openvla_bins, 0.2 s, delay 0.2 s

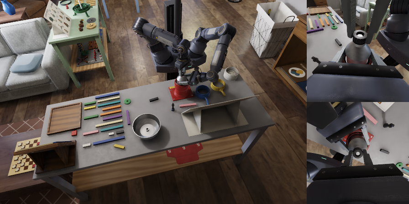R 205 -205 1328, 8 62 78, -70 60 -40, 30. L 213 -166 1375, -79 2 61, 40 -74 54, 75. Base. Camera 1151, -8 -62 -78

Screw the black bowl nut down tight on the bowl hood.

128 128 128 135 179 193 2 128 128 128 128 128 128 150 128 128 128
